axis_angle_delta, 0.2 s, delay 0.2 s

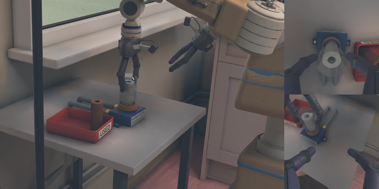R 386 -44 166, 61 34 -72, 49 -87 0, 66, tips 0 -41 146, 0 41 147. L 459 97 119, 0 0 -100, -14 99 0, 57, tips 0 37 145, 0 -36 146. Base. Camera -257 1225 585, 48 -81 -35, -85 -53 6

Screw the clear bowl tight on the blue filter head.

right position: 0.0 0.0 0.0; gripper: 6.6; thumb: 0.0 -0.1 0.0; index: 0.0 0.0 0.0
left position: 0.0 0.1 0.1; rotation: 0.06 -0.15 -0.99 0.2; gripper: 4.9; thumb: 0.0 -0.4 0.0; index: 0.0 0.5 0.0
base: 0.0 0.0 0.0
